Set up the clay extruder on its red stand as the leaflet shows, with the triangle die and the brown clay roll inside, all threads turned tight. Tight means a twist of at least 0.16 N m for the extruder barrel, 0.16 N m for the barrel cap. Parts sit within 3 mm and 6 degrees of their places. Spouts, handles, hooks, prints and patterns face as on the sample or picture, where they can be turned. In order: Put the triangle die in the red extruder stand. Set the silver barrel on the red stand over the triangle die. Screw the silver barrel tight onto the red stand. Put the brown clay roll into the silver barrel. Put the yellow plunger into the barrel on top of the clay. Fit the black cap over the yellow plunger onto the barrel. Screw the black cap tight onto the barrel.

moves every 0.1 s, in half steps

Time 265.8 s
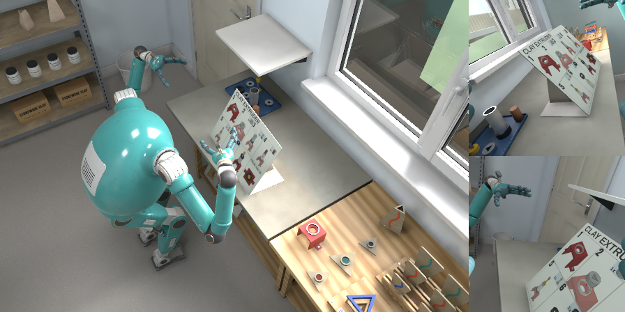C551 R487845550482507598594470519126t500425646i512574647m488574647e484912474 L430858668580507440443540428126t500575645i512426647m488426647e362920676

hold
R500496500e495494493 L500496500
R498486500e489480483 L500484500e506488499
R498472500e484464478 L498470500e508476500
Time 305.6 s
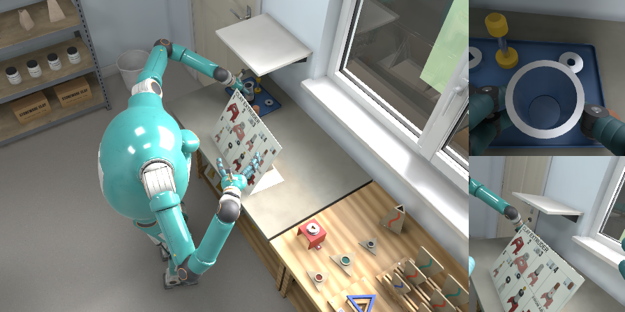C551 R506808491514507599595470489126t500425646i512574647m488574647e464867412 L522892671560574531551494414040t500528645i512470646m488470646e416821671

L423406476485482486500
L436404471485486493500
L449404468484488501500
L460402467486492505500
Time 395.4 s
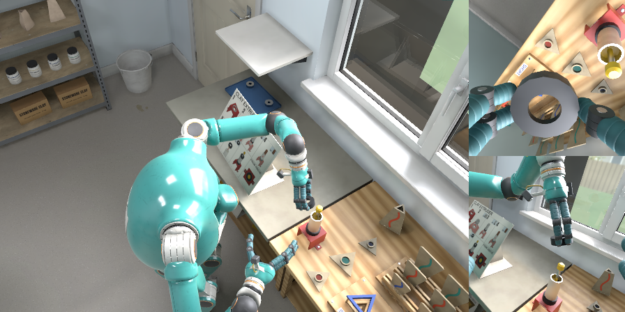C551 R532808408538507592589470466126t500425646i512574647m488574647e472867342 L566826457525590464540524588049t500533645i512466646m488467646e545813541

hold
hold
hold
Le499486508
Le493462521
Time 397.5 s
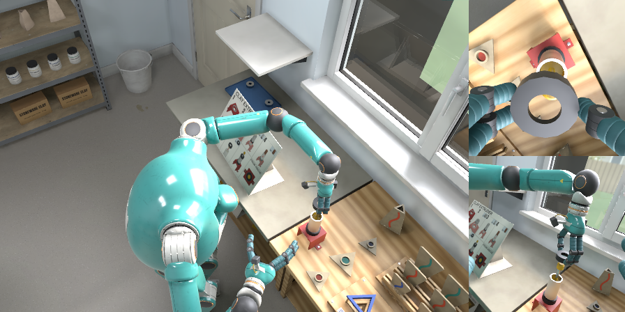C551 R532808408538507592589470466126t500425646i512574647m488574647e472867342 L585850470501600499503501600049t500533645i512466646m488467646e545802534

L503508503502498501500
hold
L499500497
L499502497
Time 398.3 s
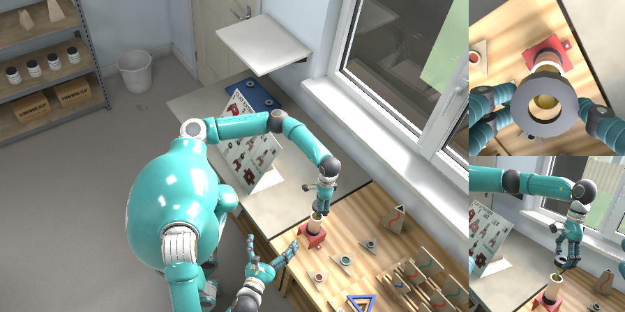C551 R532808408538507592589470466126t500425646i512574647m488574647e472867342 L585855471500600499503501600049t500533645i512466646m488467646e545805535

L501530498502500501500
L501534498504500500500
L499542497507500499500
L500550496511500500500
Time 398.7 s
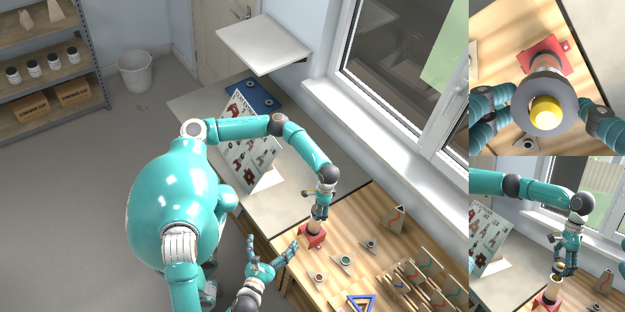C551 R532808408538507592589470466126t500425646i512574647m488574647e472867342 L584864470500600503503497600049t500533645i512466646m488467646e546808534

L501544492515500500500
L499532491518500499500
L499518493513500499500
L500510500
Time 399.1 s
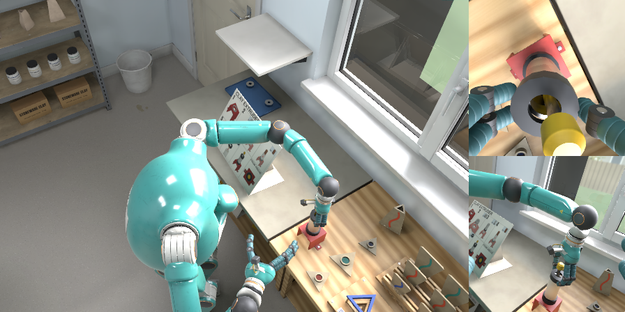C551 R532808408538507592589470466126t500425646i512574647m488574647e472867342 L584871469500599513503487599049t500533645i512466646m488467646e546811527

L501506503
L501506503
L500504504
L499502508498500499500
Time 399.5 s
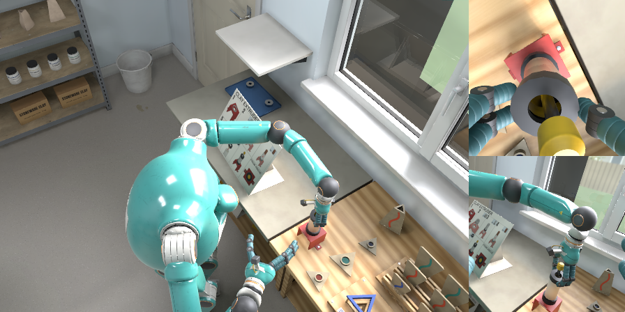C551 R532808408538507592589470466126t500425646i512574647m488574647e472867342 L585872470500599513503487599049t500533645i512466646m488467646e547811527

L499502508491500501500
L499502506485500500500
L500504504482500501500
L501506503482500501500
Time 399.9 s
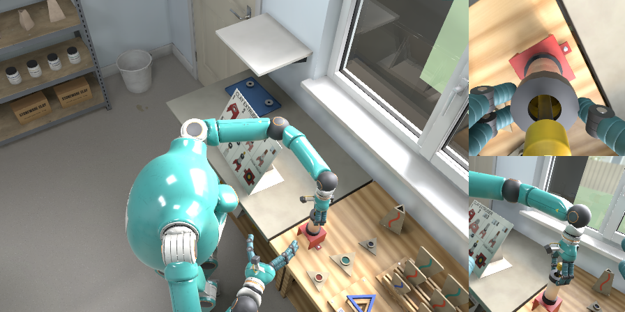C551 R532808408538507592589470466126t500425646i512574647m488574647e472867342 L584872471500600504502496600049t500533645i512466646m488467646e546813534

L500506500
L501506498496500500500
hold
hold
hold
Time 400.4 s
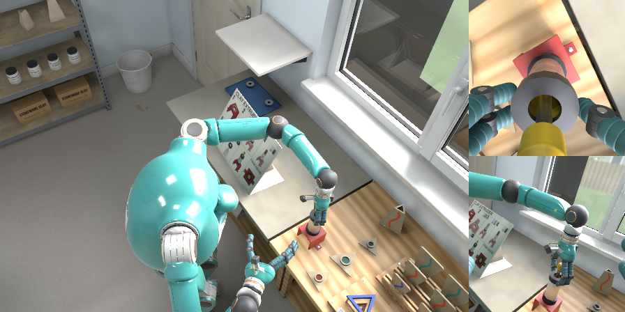C551 R532808408538507592589470466126t500425646i512574647m488574647e472867342 L585873471499600498502502600049t500533645i512466646m488467646e546814536

L501502498500528500500
L501502498500558500500
L501502498500584500500
L501502498500602500500
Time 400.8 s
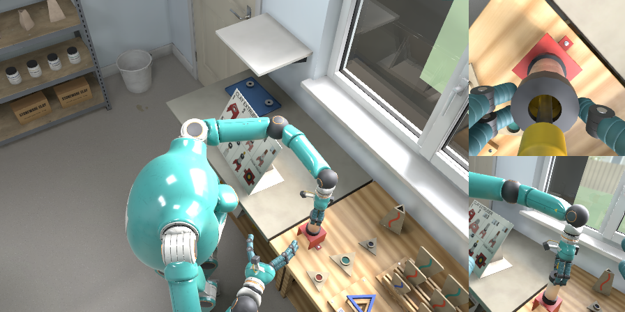C551 R532808408538507592589470466126t500425646i512574647m488574647e472867342 L585873471499600498530502595049t500533645i512466646m488467646e546814536

L502502496500610500500
L502502496500610500500
L500502496501610498500
L500502496501610498500
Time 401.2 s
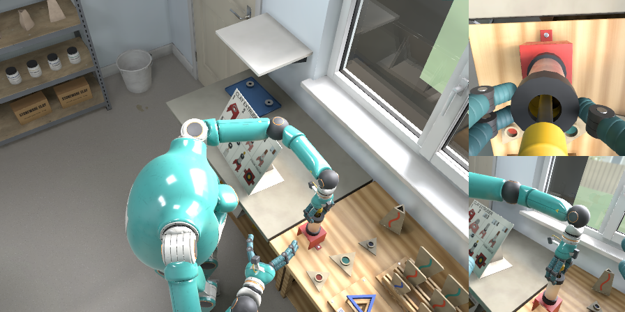C551 R532808408538507592589470466126t500425646i512574647m488574647e472867342 L585873471497600498590503544049t500533645i512466646m488467646e546815535

L500502496500610500500
L500502496500610500500
L500502496500612500500
L498502495500610500500
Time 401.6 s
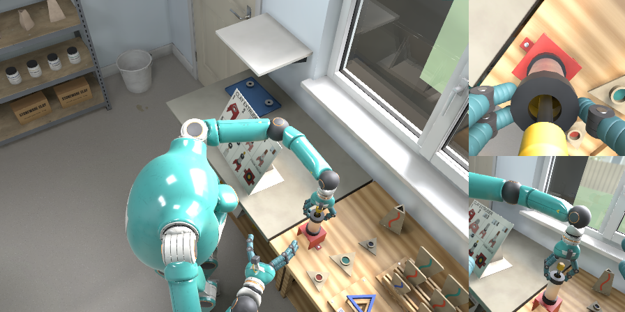C551 R532808408538507592589470466126t500425646i512574647m488574647e472867342 L585873470497600500589503454049t500533645i512466646m488467646e546815534

L497502497500610500500
L497502497500612500500
L497502497500610500500
L497502497500610500500
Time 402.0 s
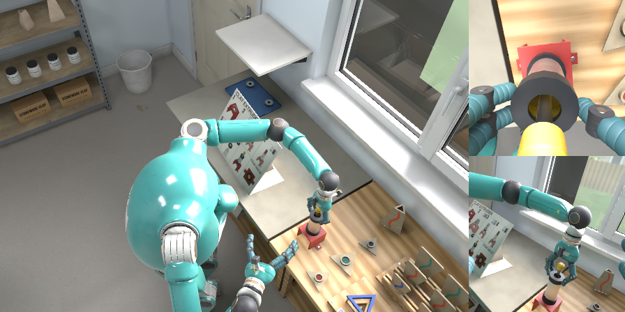C551 R532808408538507592589470466126t500425646i512574647m488574647e472867342 L585873470497600501536502407049t500533645i512466646m488467646e546815533

L496502498500610500500
L496502498498612499500
L496502498498612499500
L496502498500610500500
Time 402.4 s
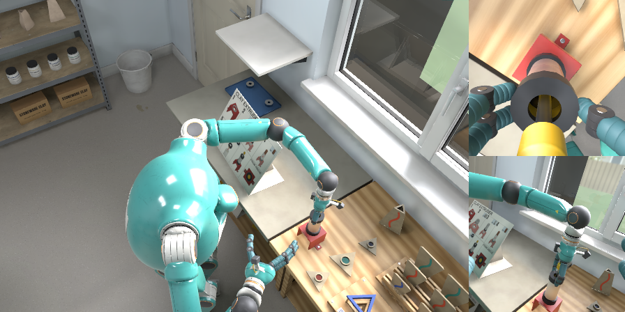C551 R532808408538507592589470466126t500425646i512574647m488574647e472867342 L584873470498600501447500415049t500533645i512466646m488467646e546815534

L496502498500610500500
L498502499500612500500
L497502501500610500500
L497502501500610500500
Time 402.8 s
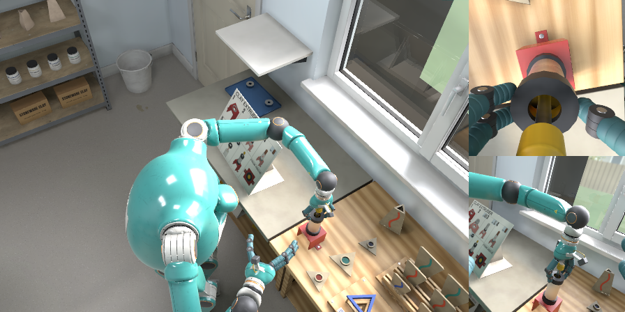C551 R532808408538507592589470466126t500425646i512574647m488574647e472867342 L584873470499600501402500481049t500533645i512466646m488467646e546814535

L498502499500610500500
L500502500500608500500t500479495i500518496m500517496
L500502500500588500500t500493499i500506499m500506499
L500502500500562500500t500501500i500499500m500499500
